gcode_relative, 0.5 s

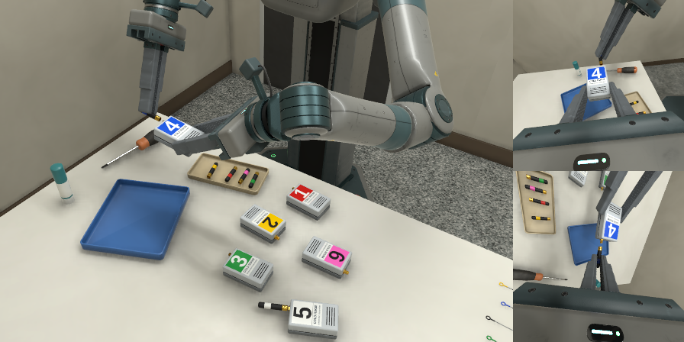R 693 95 213, 52 23 -82, 79 23 56, 8. L 694 210 192, 15 -84 -51, -99 -17 0, 49. Camera 1135 745 702, -58 -49 -65, -65 76 0

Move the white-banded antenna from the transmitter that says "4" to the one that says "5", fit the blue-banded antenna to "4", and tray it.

T1 G91 G1 X-1.2 Y7.8 Z-1.4 A0.0 B0.0 C0.0 S0.0
T2 G91 G1 X0.1 Y-0.3 Z0.0 A0.0 B0.0 C0.0 S39.8
